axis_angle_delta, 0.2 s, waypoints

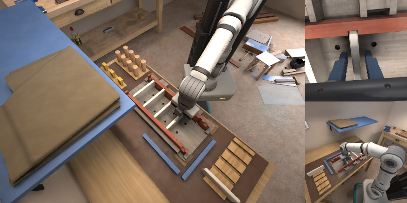R 406 -249 74, 0 0 -100, 74 68 0, 30. Base. Camera 671 -382 683, -49 0 -87, 2 100 -1

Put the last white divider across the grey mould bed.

position: 0.0 0.0 1.5
base: 0.0 0.0 0.0
